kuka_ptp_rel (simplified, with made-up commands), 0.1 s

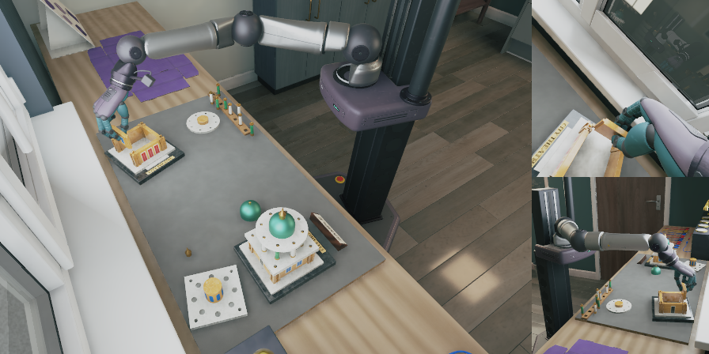R joints 29 88 94 44 -78 58 -19, 797 6 129, 2 2 -100, 84 53 2, 7, tips 15 35 124, 24 57 125, 6 58 125, -10 43 55, -22 42 51. Torso joints 659. Base. Camera 603 901 798, -18 -66 -73, -96 27 -1

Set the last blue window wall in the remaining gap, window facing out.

PTP_REL {A1 -0.02, A2 0.13, A3 -0.07, A4 -0.01, A5 -0.02, A6 -0.14, A7 -0.03}
GRIP(0.0)
